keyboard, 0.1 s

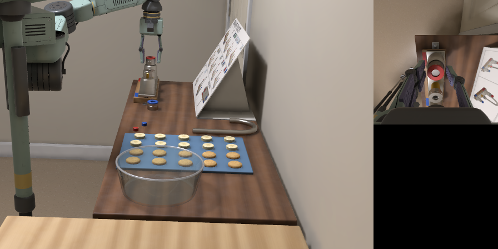R -114 451 2041, 0 100 1, 100 0 1, 48. Base. Camera 558, 2 33 94, 100 -5 0

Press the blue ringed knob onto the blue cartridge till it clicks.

-
